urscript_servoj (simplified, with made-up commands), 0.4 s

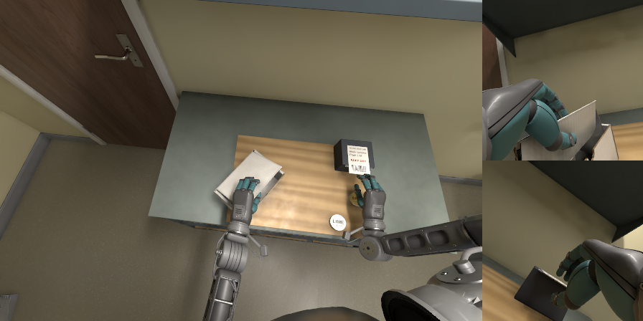R joints 0 74 -89 103 112 105 -26, 250 -492 88, 75 -36 -55, 49 -26 83, 29, tips 16 25 125, 24 69 125, 6 68 125, -10 40 66. L joints -28 -2 -37 107 -33 -1 38, 352 -128 141, 47 -61 -64, -74 12 -66, 31, tips 18 -21 125, 21 -67 126, 4 -67 125, -12 -65 122. Torso joints 477. Base. Camera 212 -20 815, 34 -13 -93, -36 -93 0
right: servoj([-0.0055, 1.2875, -1.5460, 1.7938, 1.9557, 1.8269, -0.4562])
right: rq_move(178)
right: set_thumb([0.016, 0.025, 0.125])
right: set_index([0.024, 0.069, 0.125])
right: set_middle([0.006, 0.068, 0.125])
right: set_ring([-0.010, 0.040, 0.066])
left: servoj([-0.4912, -0.0375, -0.6406, 1.8609, -0.5717, -0.0261, 0.6676])
left: rq_move(174)
left: set_thumb([0.018, -0.021, 0.125])
left: set_index([0.021, -0.067, 0.126])
left: set_middle([0.004, -0.067, 0.125])
left: set_ring([-0.012, -0.065, 0.122])
set_torso([0.477])
set_base([0.000, 0.000, 0.0000])

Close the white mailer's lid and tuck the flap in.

right: servoj([-0.0071, 1.2846, -1.5448, 1.7904, 1.9572, 1.8319, -0.4591])
right: set_thumb([0.015, 0.025, 0.125])
right: set_index([0.023, 0.069, 0.125])
right: set_middle([0.005, 0.068, 0.125])
left: servoj([-0.5099, -0.0639, -0.6181, 1.8331, -0.6039, 0.0378, 0.6336])
left: rq_move(180)
left: set_thumb([0.016, -0.023, 0.124])
left: set_middle([0.004, -0.066, 0.125])
left: set_ring([-0.012, -0.064, 0.122])
set_base([0.000, 0.000, 0.0002])
